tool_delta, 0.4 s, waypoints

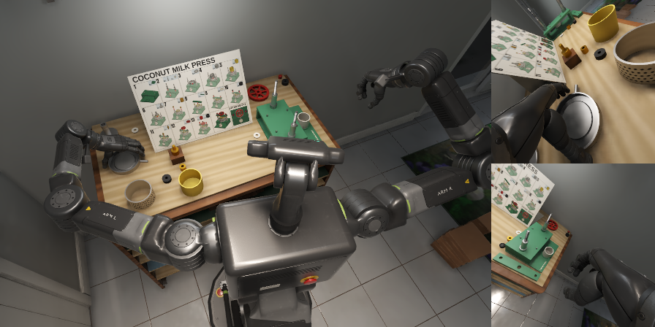R 386 657 679, 0 100 0, -36 0 93, 28, tips 15 25 124, 24 68 125, 7 68 125, -10 40 66, -22 40 59. L -451 946 640, 0 100 -1, -91 -1 -42, 96, tips 15 25 115, 21 -118 116, 4 -119 118, -13 -120 114, -28 -116 93. Base. Camera 977, 1 83 55, 100 -1 0

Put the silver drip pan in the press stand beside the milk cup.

Rt500499500i500500500m500500500r500500500l500500500 L499500503500500500500t500496503i500504503m500505503r500506504l500505504 B500500500
